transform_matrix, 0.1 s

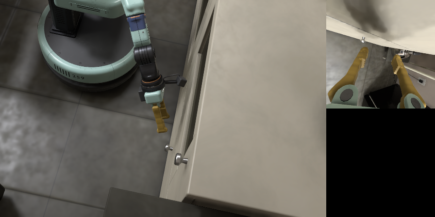R 343 -433 425, 41 -48 -78, 0 -85 53, 59. Camera 307 -927 1549, 2 43 -90, 98 18 11
matrix: 0.914 0.001 0.406 0.343 0.216 -0.848 -0.484 -0.433 0.343 0.530 -0.775 0.425; gripper: 0.059

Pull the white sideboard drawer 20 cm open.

matrix: 0.914 0.001 0.406 0.343 0.216 -0.848 -0.484 -0.433 0.343 0.530 -0.775 0.405
